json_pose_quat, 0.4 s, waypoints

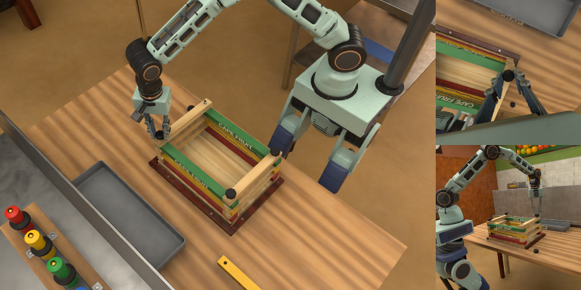R 526 -298 182, 0 0 -100, 57 -82 0, 28. Base. Camera 940 346 1154, -42 -40 -81, -68 73 -1
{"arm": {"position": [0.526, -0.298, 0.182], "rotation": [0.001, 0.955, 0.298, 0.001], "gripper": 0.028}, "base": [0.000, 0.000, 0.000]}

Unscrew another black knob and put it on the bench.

{"arm": {"position": [0.525, -0.300, 0.186], "rotation": [0.000, 0.726, 0.688, 0.001], "gripper": 0.001}}
